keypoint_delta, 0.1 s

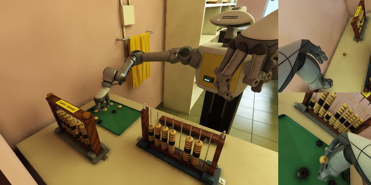R -251 537 744, 0 100 0, -58 0 -81, 10, tips 17 32 122, 18 70 123, 7 48 73, -11 44 65. L 193 143 249, 1 100 0, 97 0 26, 54, tips 13 -16 134, 26 -86 135, 6 -86 135, -11 -44 71. Base. Camera 577, -3 49 87, 100 6 0

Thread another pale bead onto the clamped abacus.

R532467469495501492507501509t500504499i500496499m500500498r500501498 L500500500501500499501500499t500501500i500500500m500500500r500500500 B500500500
